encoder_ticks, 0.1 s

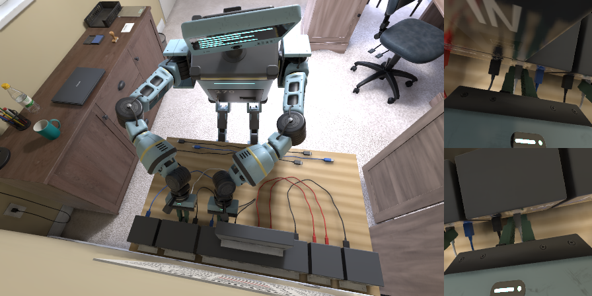R joints 128 27 -116 81 -108 54 -113, 692 -183 62, 51 -3 -86, -5 -100 0, 15. L joints 119 -1 -106 56 -108 60 -118, 702 -21 62, 51 -4 -86, -7 -100 0, 15. Torso joints 379. Base. Camera 848 62 932, -49 -12 -86, -9 99 -8
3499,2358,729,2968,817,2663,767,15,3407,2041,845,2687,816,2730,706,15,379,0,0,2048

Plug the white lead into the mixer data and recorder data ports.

3500,2360,730,2972,820,2666,767,0,3409,2042,845,2692,818,2735,707,0,379,0,0,2048
